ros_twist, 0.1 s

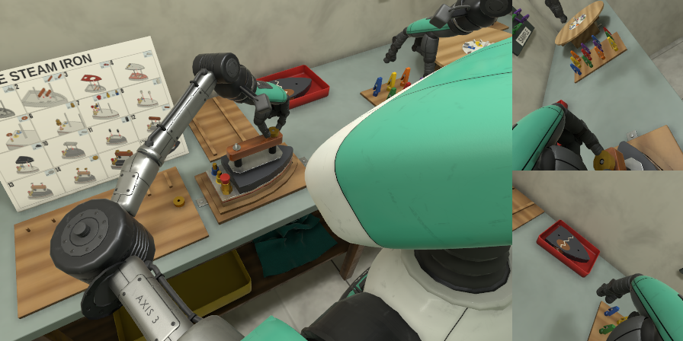R 380 -419 242, 1 0 -100, 98 -20 1, 96, tips 15 -12 123, 24 106 124, 6 106 125, -10 40 66, -21 39 59. L 502 -138 150, -1 -5 -100, 2 100 -5, 8, tips 16 -31 123, 15 -63 125, 7 -45 63, -10 -43 56, -22 -41 51. Base. Camera 73 240 655, 53 -40 -75, -63 -78 -2

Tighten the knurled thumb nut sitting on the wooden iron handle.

right_twist: {linear: {x: 0.000, y: 0.000, z: 0.000}, angular: {x: 0.00, y: 0.00, z: 0.00}}
right_gripper: {position: 0.096}
right_thumb: {thumb_x: 0.000, thumb_y: 0.000, thumb_z: 0.000}
right_index: {index_x: 0.000, index_y: 0.000, index_z: 0.000}
right_middle: {middle_x: 0.000, middle_y: 0.000, middle_z: 0.000}
right_ring: {ring_x: 0.000, ring_y: 0.000, ring_z: 0.000}
right_little: {little_x: 0.000, little_y: 0.000, little_z: 0.000}
left_twist: {linear: {x: 0.000, y: 0.000, z: 0.000}, angular: {x: 0.00, y: 0.00, z: 0.00}}
left_gripper: {position: 0.000}
left_thumb: {thumb_x: 0.000, thumb_y: 0.000, thumb_z: 0.000}
left_index: {index_x: 0.000, index_y: 0.000, index_z: 0.000}
left_middle: {middle_x: 0.000, middle_y: 0.000, middle_z: 0.000}
left_ring: {ring_x: 0.000, ring_y: 0.000, ring_z: 0.000}
left_little: {little_x: 0.000, little_y: 0.000, little_z: 0.000}
cmd_vel: {linear: {x: 0.000, y: 0.000}, angular: {z: 0.00}}
